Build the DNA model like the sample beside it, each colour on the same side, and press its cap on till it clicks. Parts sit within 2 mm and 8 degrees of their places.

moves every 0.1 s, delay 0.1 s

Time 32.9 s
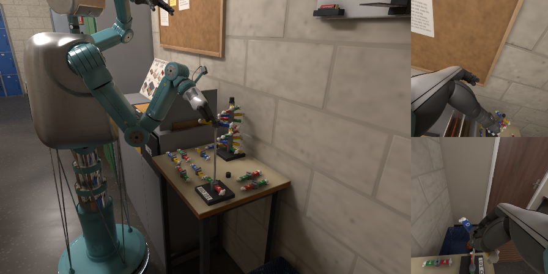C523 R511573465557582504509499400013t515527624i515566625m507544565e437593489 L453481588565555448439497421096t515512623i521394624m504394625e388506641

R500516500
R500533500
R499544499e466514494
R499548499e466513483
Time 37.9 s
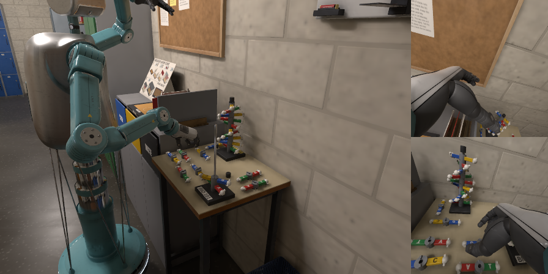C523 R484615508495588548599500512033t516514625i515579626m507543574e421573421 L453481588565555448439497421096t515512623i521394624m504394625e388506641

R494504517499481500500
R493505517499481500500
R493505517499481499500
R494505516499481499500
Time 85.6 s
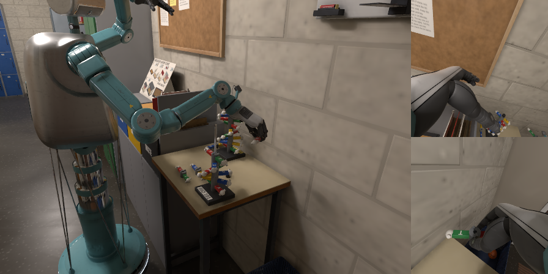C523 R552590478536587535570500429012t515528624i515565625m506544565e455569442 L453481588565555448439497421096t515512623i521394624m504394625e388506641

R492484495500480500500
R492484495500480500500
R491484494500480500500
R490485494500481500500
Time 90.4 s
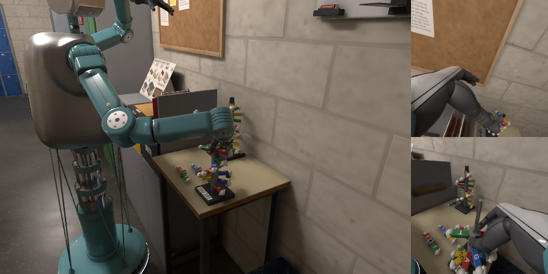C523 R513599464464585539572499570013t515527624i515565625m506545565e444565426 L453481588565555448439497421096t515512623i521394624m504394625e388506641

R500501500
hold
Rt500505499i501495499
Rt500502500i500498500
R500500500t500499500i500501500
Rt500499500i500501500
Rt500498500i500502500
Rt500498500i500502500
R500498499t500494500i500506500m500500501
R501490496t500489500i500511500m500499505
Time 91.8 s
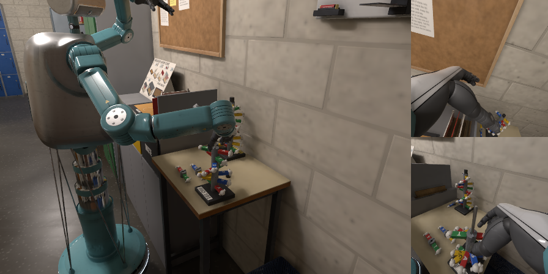C523 R512590458464585538572499570031t515515624i515579626m506544572e443560422 L453481588565555448439497421096t515512623i521394624m504394625e388506641

R474483461
R471495466
R472504473
R478511484
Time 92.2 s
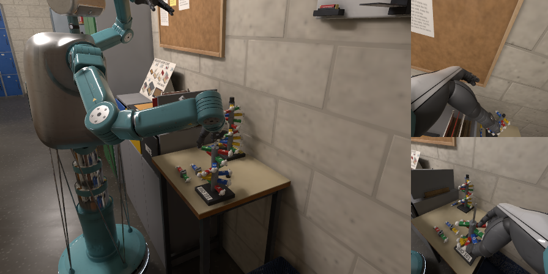C523 R501584442465585539572498569032t515514624i515579626m506544574e434560417 L453481588565555448439497421096t515512623i521394624m504394625e388506641

R484513494
R492509499
hold
R500501500
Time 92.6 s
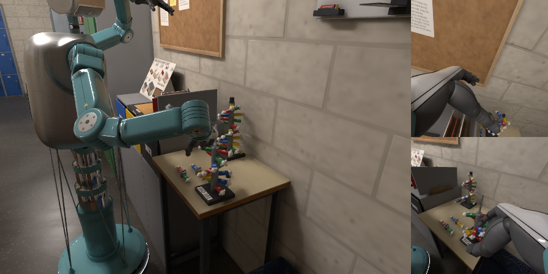C523 R496588440464585539572499570032t515514624i515579626m506544574e430563417 L453481588565555448439497421096t515512623i521394624m504394625e388506641

R500500500
B500501500
B499510500
B499524499
B499537499
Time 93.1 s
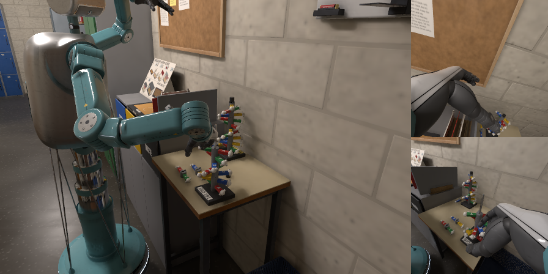C523 R495589441464585539572499570032t515514624i515579626m506544574e428563421 L452481590565555448439497421096t515512623i521394624m504394625e386506645

B499542499
B499536499
B499521499
hold
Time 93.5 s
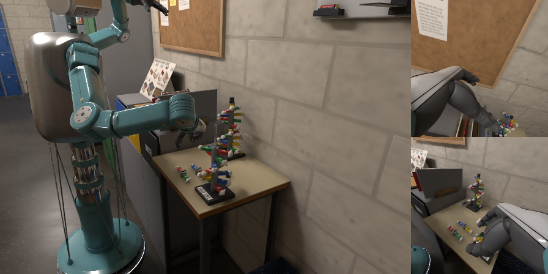C523 R485587456464585538572499570032t515514624i515579626m506544574e420563434 L442481606565555447439496421096t515512623i521394624m504394625e378506658

hold
hold
hold
hold
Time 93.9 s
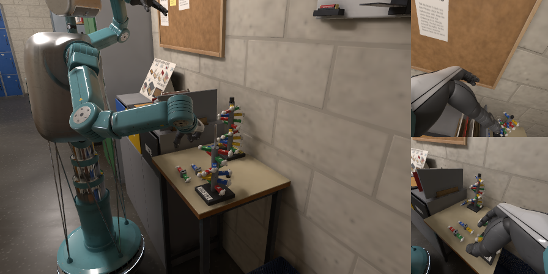C523 R485588455464585539572499569032t515514624i515579626m506544574e420563433 L443481604565555447439497421096t515512623i521394624m504394625e378506658

hold
hold
hold
hold
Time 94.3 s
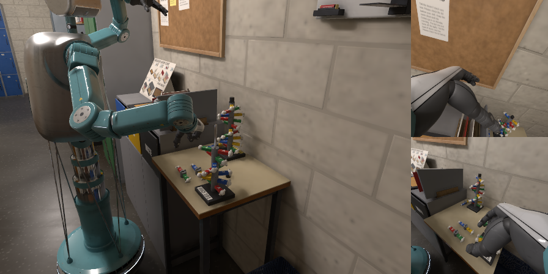C523 R485588455464585539572499570032t515514624i515579626m506544574e420563433 L443481604565555447439497421096t515512623i521394624m504394625e378506658

R495508504500503500500t500504500i500497500
R488518506501506501500t500506500i500495500
R475525504502511502500i500495500
R466527500503516502500t500505500i500495500
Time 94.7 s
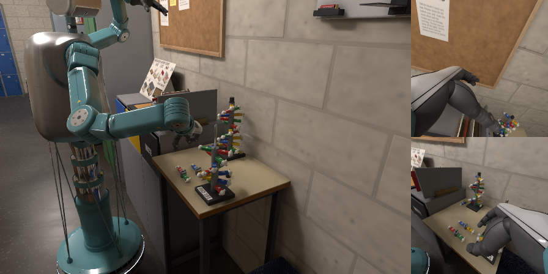C523 R482593457466584542576499565027t515518624i515576626m506544574e411570435 L443481605565555447439497421096t515512623i521394624m504394625e378506658

R462530499503519503500
R465532502503519503500t500506499i500493499m500500497
R477535511504519502500t500500499i500498500m500500501
R492536519504518502500t499500500i500501500
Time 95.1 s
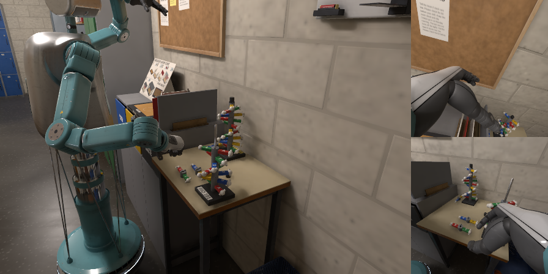C523 R467606458476581553591499542019t515523624i515570625m507544572e389581443 L443481605565555447439497421096t515512623i521394624m504394625e378506658

R507533526504518502500t500498500m500500502
R519529530503518501500t500499501
R528525533503515500500
R533523534502510500500
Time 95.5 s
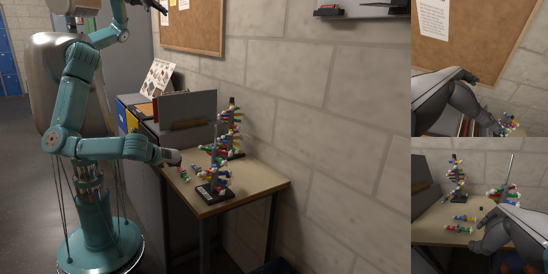C523 R472619470490578562599500516021t515521624i515572625m507544574e386590455 L443481605565555447439497421096t515512623i521394624m504394625e378506658

R537521535501506500500
R538519534
R536515531
R531512528
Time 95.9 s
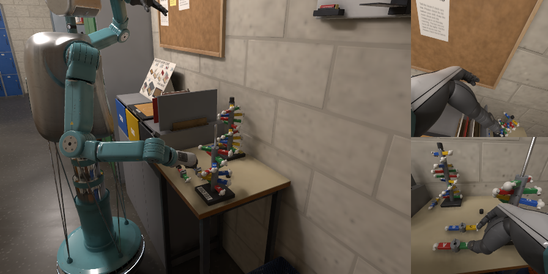C523 R488628485494576564600500509022t515521625i515572625m507544574e398594462 L443481605565555448439497421096t515512623i521394624m504394625e378506658

R522511523
R513511517
R505507509500500500500
hold
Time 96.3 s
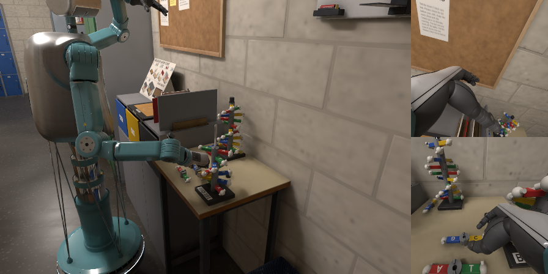C523 R496633494494576564600500509022t515521625i515572625m507544574e404595466 L443481605565555447439497421096t515512623i521394624m504394625e378506658

R500500500
hold
R500502501
R499509507
R499517514
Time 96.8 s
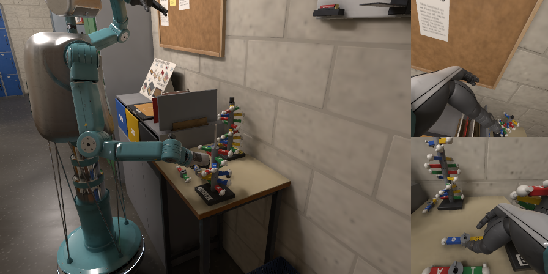C523 R496634495494576564600500509022t515521625i515572625m507544574e404596467 L443481605565555447439497421096t515512623i521394624m504394625e378506658

R499520516
R499518514
R499512510
R499508506
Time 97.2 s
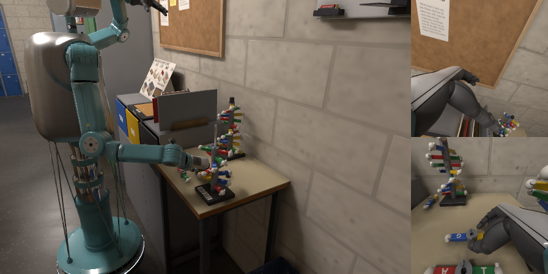C523 R496641501494576564600500509022t515521625i515572625m507544574e404597472 L443481605565555447439497421096t515512623i521394624m504394625e378506658

R500504503
R500501501
hold
hold
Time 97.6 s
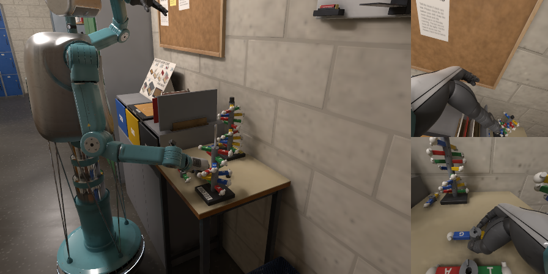C523 R495643502494576564600500509022t515521625i515572625m507544574e404597472 L443481605565555447439497421096t515512623i521394624m504394625e378506658

Rt500504500i500497500
Rt500506500i500495500
Rt500506500i500495500
Rt500505500i500495500
Rt500505500i500495500
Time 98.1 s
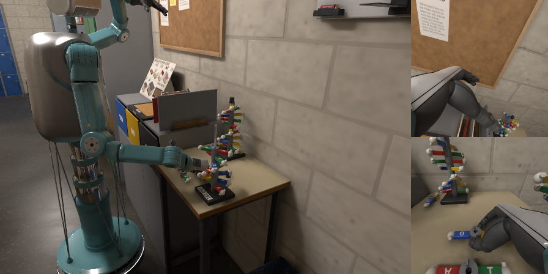C523 R495643502494576564600500509014t515527625i515567626m507544574e404597472 L443481605565555447439497421096t515512623i521394624m504394625e378506658

Rt500503499i500497499
Rt500506498i500493498m500500497
hold
R500498500t501508498i501493498m500500497
R499489499m500500497
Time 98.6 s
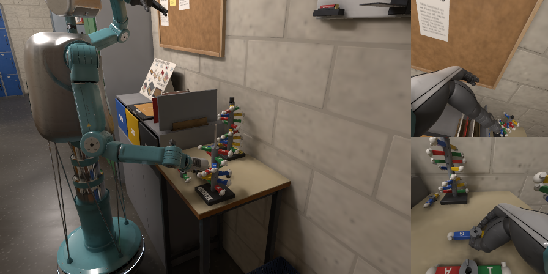C523 R495643502494576564600500509013t515527624i515566625m507544572e404597472 L443481605565555447439497421096t515512623i521394624m504394625e378506658

R496477497499500500500m500500497e494500497
R491465492499504500500m500500497
R486458489500509500500
R484459487501514500500m500500497
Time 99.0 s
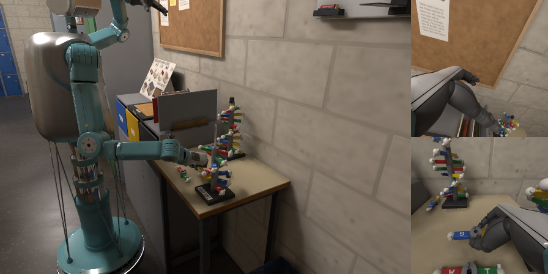C523 R493631500497577563600500505012t515528624i515566625m507544568e397597470 L443481605565555447439497421096t515512623i521394624m504394625e378506658

R484466488501517500500e469497493
R485471488500518500500e470494487
R486473488500518500500m500501498e472492487
R486473488501519500500e475492490
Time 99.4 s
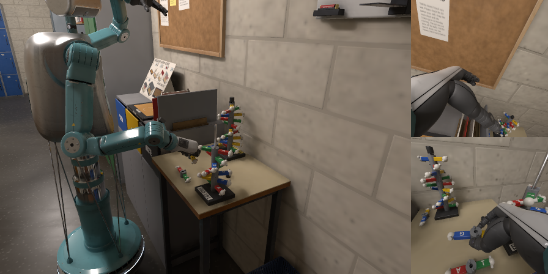C523 R487617494513577562598500480012t515528624i515566625m507544566e385595466 L443481605565555447439497421096t515512623i521394624m504394625e378506658

R486474488501519500500e478493492
R488475487501519500500e482493493
R490477486500518500500e486494493
R494480484500518500500e493496496
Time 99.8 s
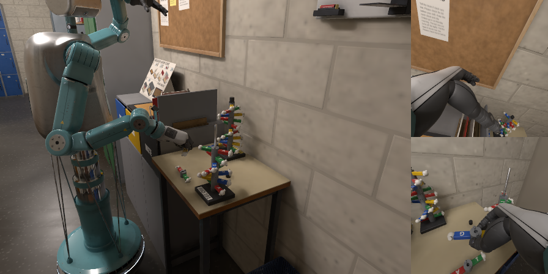C523 R482606488530577557589500454013t515528624i515566625m507545565e376592463 L443481605565555447439497421096t515512623i521394624m504394625e378506658

R499483481500519500500e499499498
R505486479501519500500e506499495
R509487478501518500500e513501497
R512486478500518500500e520506505
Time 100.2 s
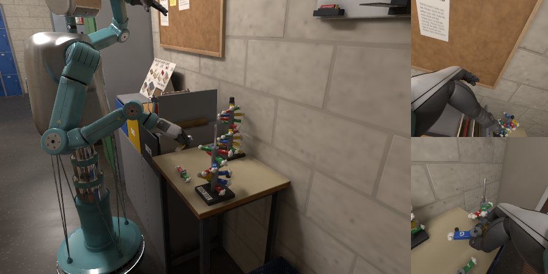C523 R483599480544576547573500432013t515528624i515566625m507545565e378592462 L443481605565555447439497421096t515512623i521394624m504394625e378506658

R513483479500519500500e527509510
R514478481500519500500
R516473483499519500500
R516468487499518501500
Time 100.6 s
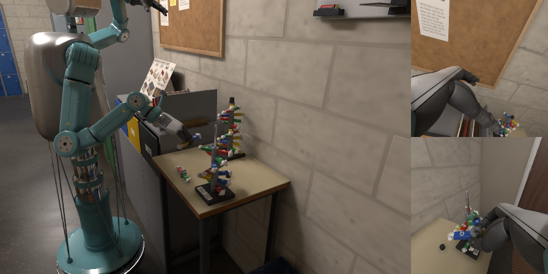C523 R489590470555576533551500414013t515528624i515566625m507545565e392596465 L443481605565555447439497421096t515512623i521394624m504394625e378506658

R514465491500518501500
R509463495500519500500
R505464498500519500500
R500469501500519500500e545492519
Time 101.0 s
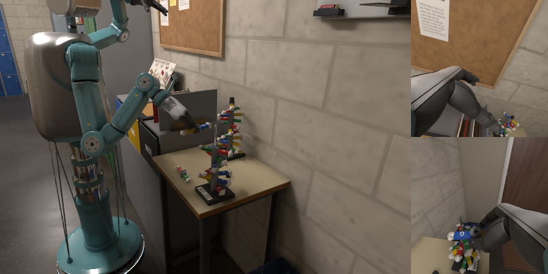C523 R494575466562577517526500403013t515528624i515566625m507545565e415594469 L443481605565555448439497421096t515512623i521394624m504394625e378506658

R497476502500519500500e538501560
R498485503500518500500e530502570
R502493503500518501500e522496550
R511498500499516501500e517493525
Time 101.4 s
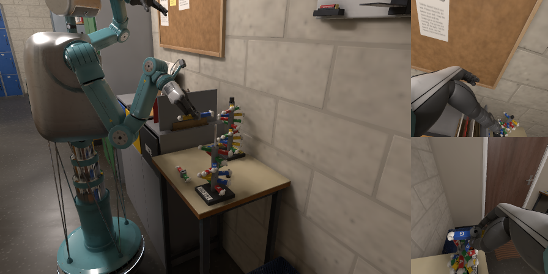C523 R494566466565576500499501400013t515528624i515566625m507545565e428593491 L443481605565555447439497421096t515512623i521394624m504394625e378506658

R518501497499514500500
R520505494499509500500
R517506492500504500500
R510504494
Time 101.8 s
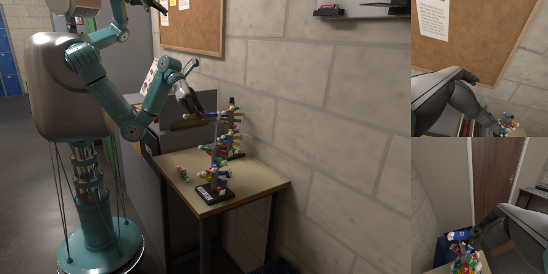C523 R501567464563577488481500402013t515528624i515566625m507545565e433590494 L443481605565555447439497421096t515512623i521394624m504394625e378506658

hold
hold
hold
hold
hold
